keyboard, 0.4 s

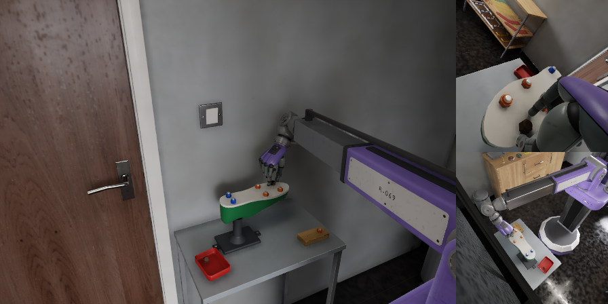R 158 548 962, 0 100 0, -75 0 -66, 13, tips 15 24 122, 16 71 123, 7 34 79, -8 30 71, -18 31 62. Base. Camera 755, -1 41 91, 100 2 0

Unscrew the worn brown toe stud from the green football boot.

> r3 e31 middle 0 1 5 ring -1 0 3 little 0 1 5
